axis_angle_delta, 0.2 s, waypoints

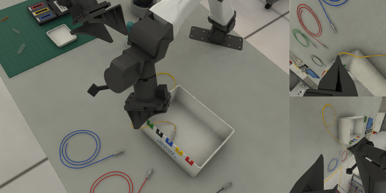R 321 1 963, 43 63 -64, 17 65 74, 75. L 533 118 875, 42 32 -85, -91 7 -42, 0. Camera 839 180 1498, -54 -8 -84, -26 96 7

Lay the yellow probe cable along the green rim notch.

right position: 0.0 0.0 0.0
left position: 0.2 0.1 -0.5; rotation: 0.68 0.59 0.43 0.1
